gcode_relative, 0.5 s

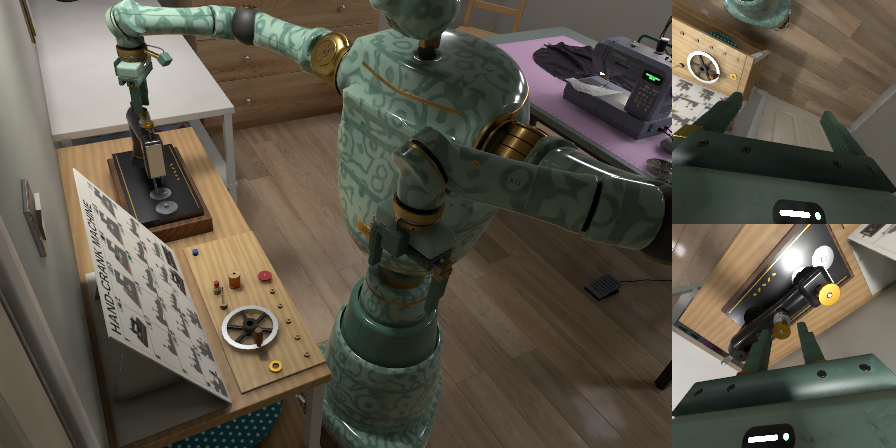R 375 -622 303, 2 0 -100, 66 75 1, 37. L 338 258 381, 0 0 -100, 0 100 0, 110. Base. Camera 802 599 940, -53 -57 -63, -77 64 7

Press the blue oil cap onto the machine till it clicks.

T1 G91 G1 X14.2 Y95.6 Z13.8 A-0.1 B-0.3 C7.4 S34.8
